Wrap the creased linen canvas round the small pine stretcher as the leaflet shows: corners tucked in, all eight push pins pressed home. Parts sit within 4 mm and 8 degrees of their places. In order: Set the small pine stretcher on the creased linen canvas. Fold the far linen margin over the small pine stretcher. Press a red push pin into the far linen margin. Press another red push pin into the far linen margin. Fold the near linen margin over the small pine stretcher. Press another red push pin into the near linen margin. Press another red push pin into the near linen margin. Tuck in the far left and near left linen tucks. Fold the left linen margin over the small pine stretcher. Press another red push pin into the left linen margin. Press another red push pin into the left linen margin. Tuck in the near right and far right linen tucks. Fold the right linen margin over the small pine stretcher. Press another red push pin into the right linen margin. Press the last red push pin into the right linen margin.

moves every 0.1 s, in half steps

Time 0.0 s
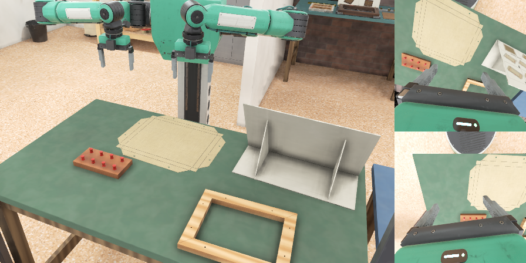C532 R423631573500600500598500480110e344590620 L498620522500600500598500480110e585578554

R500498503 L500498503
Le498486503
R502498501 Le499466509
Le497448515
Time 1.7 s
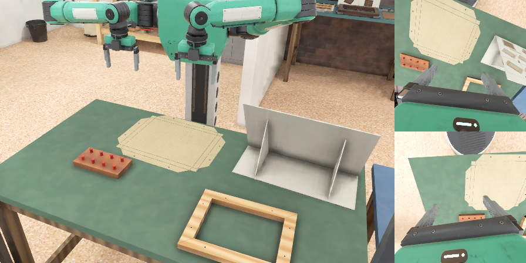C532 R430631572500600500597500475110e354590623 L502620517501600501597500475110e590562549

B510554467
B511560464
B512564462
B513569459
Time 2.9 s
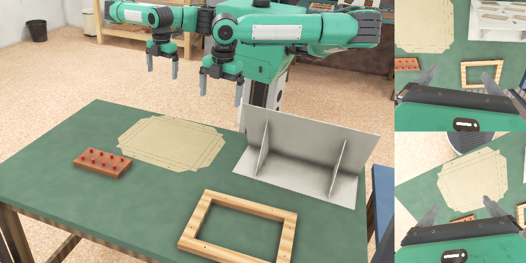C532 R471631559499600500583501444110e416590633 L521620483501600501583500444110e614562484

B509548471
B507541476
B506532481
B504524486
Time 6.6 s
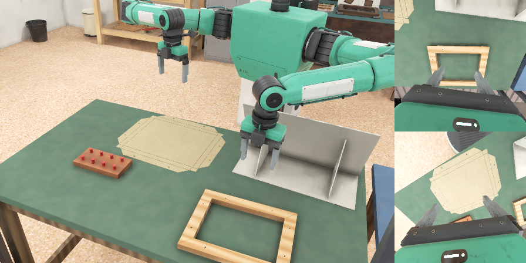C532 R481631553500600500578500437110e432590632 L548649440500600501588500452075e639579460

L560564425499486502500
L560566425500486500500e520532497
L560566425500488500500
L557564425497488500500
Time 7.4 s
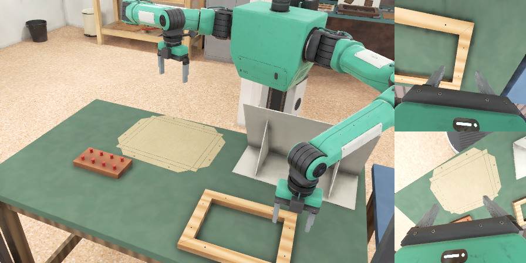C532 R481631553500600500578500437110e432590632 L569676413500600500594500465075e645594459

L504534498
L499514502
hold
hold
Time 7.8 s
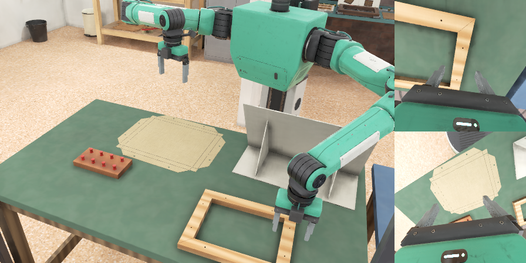C532 R481631553500600500578500437110e432590632 L570683412500600500594500466075e645596459

hold
hold
hold
L499496504
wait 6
L499512502e488502499
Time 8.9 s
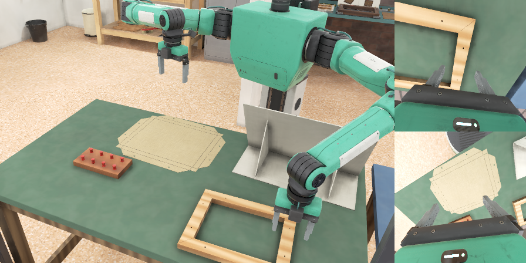C532 R481631553500600500578500437110e432590632 L569683412500600500594500466075e645596459

L496528502497498500500e481510496
L494542501e478516496
L497548500
L500542500
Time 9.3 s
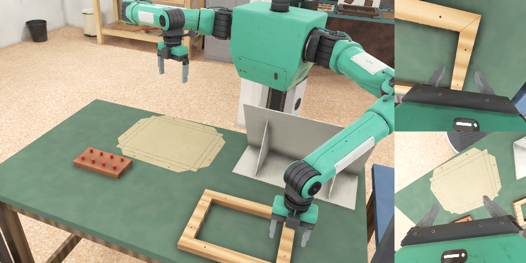C532 R481631553500600500578500437110e432590632 L568691412500600499594500467075e642599458

L502534501
L500518503
hold
L500498503
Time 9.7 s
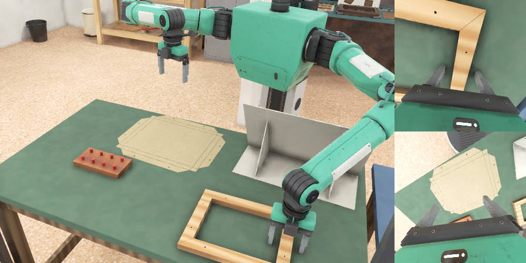C532 R481631553500600500578500437110e432590632 L569696412500600499594500467075e641601458

L502496501500500500460
L502496501500500500460
L500496503500500500460
L500498503500500500460
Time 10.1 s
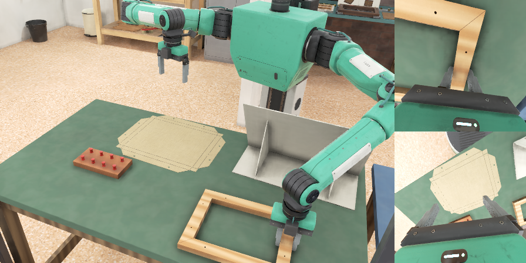C532 R481631553500600500578500437110e432590632 L569696412500600500594500467034e641601458

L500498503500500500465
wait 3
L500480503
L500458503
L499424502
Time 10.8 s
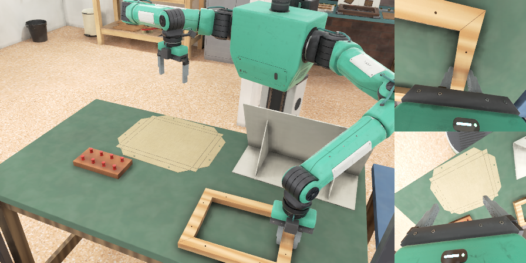C532 R481631553500600500578500437110e432590632 L569693412501600499594499467033e641599458

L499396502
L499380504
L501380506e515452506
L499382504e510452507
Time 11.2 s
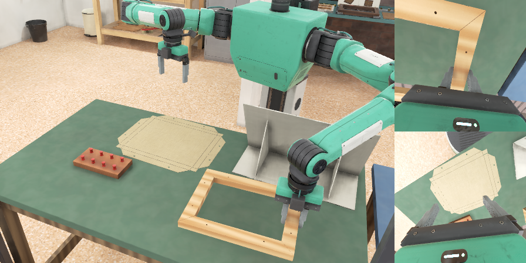C532 R481631553500600500578500437110e432590632 L569674412501600499594499466033e646590459

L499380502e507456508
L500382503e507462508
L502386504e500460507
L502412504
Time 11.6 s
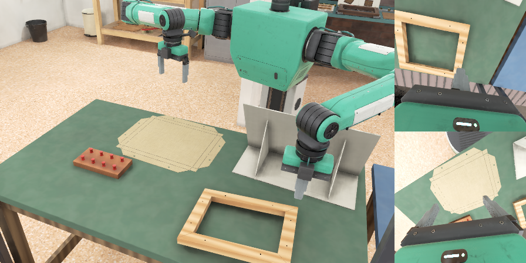C532 R481631553500600500578500437110e432590632 L569647412500600499594500467000e649581461

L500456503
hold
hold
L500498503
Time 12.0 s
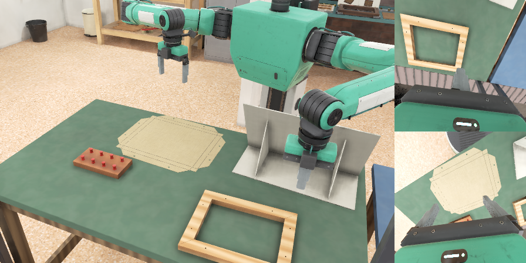C532 R481631553500600500578500437110e432590632 L569641412500600500594500467000e648579462

L502504504500500500540
L502516504500500500540
L502540501500500500540
L503568500500500500540
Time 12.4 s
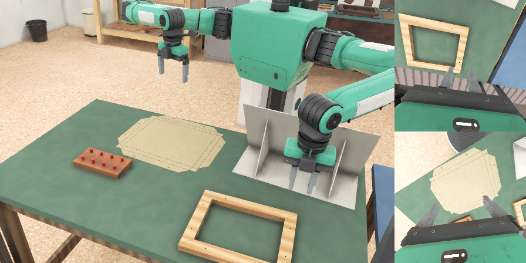C532 R481631553500600500578500437110e432590632 L569645412500600500594500467041e648581461

L503588500500500500534
L503596500
L502596501e481532491
L502596501
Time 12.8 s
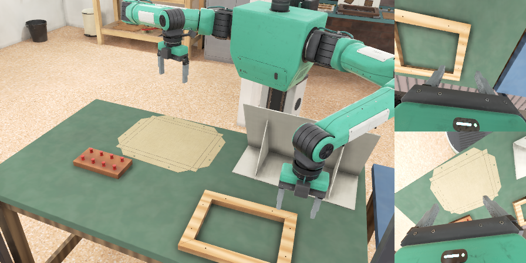C532 R481631553500600500578500437110e432590632 L569662412500600500594500467075e647588460

L502590501500498500500
L503574500
L502552501
L502532501
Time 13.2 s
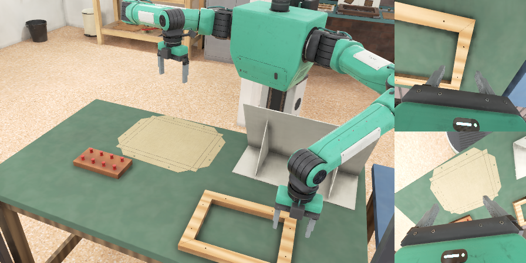C532 R481631553500600500578500437110e432590632 L569681412500600500595500467075e644595459

L500516503
hold
hold
hold
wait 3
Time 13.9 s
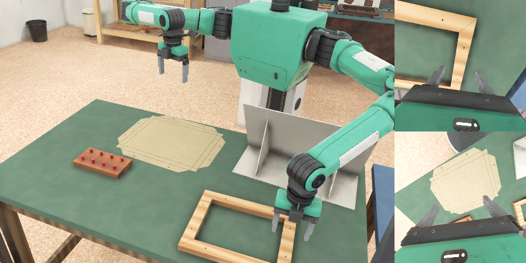C532 R481631553500600500578500437110e432590632 L569684412500600500595500467075e644596459

L500512503
L499526502
L499542502
L499546502
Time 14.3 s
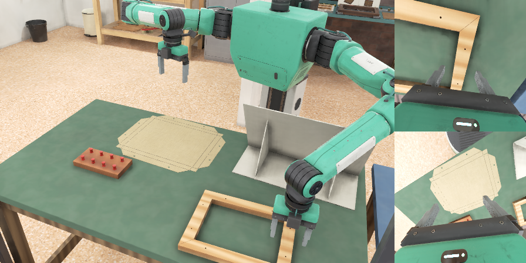C532 R481631553500600500578500437110e432590632 L569690412500600500595500467075e643598458

L500542503
L500530503
L500516503
hold
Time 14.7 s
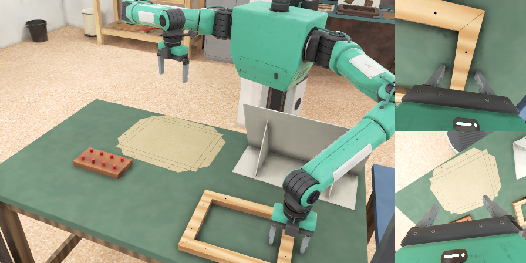C532 R481631553500600500578500437110e432590632 L569696412500600500595500467075e641602458

hold
L502498501499502502460
L502498501499502502460
L500498503500500500460
